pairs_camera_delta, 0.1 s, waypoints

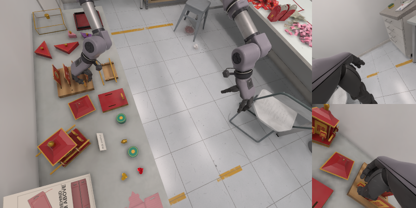R -377 -126 756, -11 42 90, -93 29 -24, 22, tips 15 29 124, 22 65 125, 5 65 125, -11 40 66, -27 38 59. L 366 -16 680, -10 42 90, -58 -76 29, 96, tips 15 12 123, 26 -105 124, 5 -106 125, -16 -106 122, -40 -102 103. Base. Camera 1570, 10 -42 -90

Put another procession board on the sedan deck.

R: position x=-21 y=-6 z=+4 rotation rx=-0.5 ry=-0.1 rz=-0.4 grip=-1 thumb thumb_x=+0 thumb_y=+0 thumb_z=+0 index index_x=+0 index_y=+0 index_z=+0 middle middle_x=+0 middle_y=-1 middle_z=+0 ring ring_x=+0 ring_y=+0 ring_z=-1 little little_x=+0 little_y=+0 little_z=-2 | L: position x=+0 y=+0 z=+0 rotation rx=+0.0 ry=+0.1 rz=+0.0 | base forward=+1 left=+0 turn_left=+0.0
